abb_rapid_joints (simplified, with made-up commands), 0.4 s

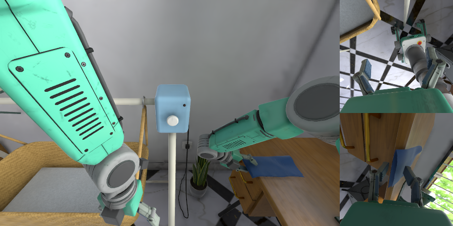R joints 102 -7 30 77 -86 -89 65, 554 -244 754, 14 -85 -50, 9 -49 87, 38. L joints 155 -14 28 142 -2 -10 33, 269 142 833, 0 0 -100, 0 -100 0, 116. Torso joints 218. Base. Head 10 32. Camera 132 15 1244, 84 14 -53, 17 -99 0
T_ROB_R: MoveAbsJ [102.2,-6.9,29.6,76.9,-85.7,-89.2,65.1], v10, fine, tool0;
T_ROB_R: g_MoveTo 38.1;
T_ROB_L: MoveAbsJ [155.5,-13.6,28.0,142.2,-2.2,-9.8,33.1], v10, fine, tool0;
T_ROB_L: g_MoveTo 116.0;
Set_torso [218.4];
Set_base [0.0,0.0,0.0];
Set_head [9.8,31.7];

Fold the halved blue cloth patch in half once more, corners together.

T_ROB_R: MoveAbsJ [104.2,-6.2,29.5,78.7,-85.2,-88.9,64.6], v40, fine, tool0;
